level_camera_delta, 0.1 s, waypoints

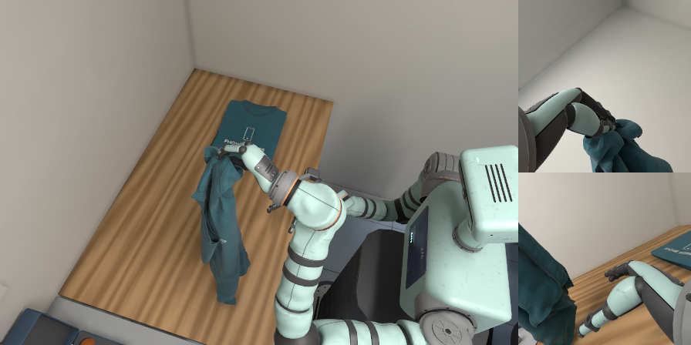R 121 1048 515, -71 33 -63, -66 2 75, 81, tips 13 -10 103, 18 89 104, 3 90 105. L -36 543 398, -75 50 43, 43 87 -25, 0, tips 12 -32 105, 18 -41 105, 4 -43 106. Base. Camera 2061, 4 83 55, 100 -5 0

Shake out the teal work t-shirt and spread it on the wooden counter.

R507507494502509500500i500500500 L498498503501487501500t506463477i497524485m500515491 B500500500
